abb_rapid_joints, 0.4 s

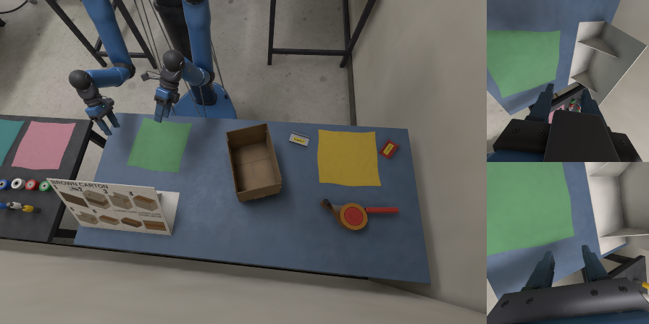R joints -6 15 123 10 -110 99, 548 -129 169, 45 21 -87, 89 0 46, 51. L joints -4 12 142 16 -111 99, 503 126 257, 63 -31 -71, 75 0 66, 51. Torso joints 627. Base. Camera 932 584 1067, -33 -11 -94, -17 98 -6
T_ROB_R: MoveAbsJ [-6.4,15.2,123.1,9.5,-109.5,98.9], vmax, fine, tool0;
T_ROB_R: g_MoveTo 51.1;
T_ROB_L: MoveAbsJ [-4.0,12.2,142.3,16.4,-111.1,99.5], vmax, fine, tool0;
T_ROB_L: g_MoveTo 51.2;
Set_torso [627.4];
Set_base [0.0,0.0,0.0];

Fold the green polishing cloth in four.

T_ROB_R: MoveAbsJ [-6.7,15.8,121.3,9.3,-109.5,99.1], vmax, fine, tool0;
T_ROB_L: MoveAbsJ [-4.3,12.5,140.2,15.5,-111.3,99.5], vmax, fine, tool0;
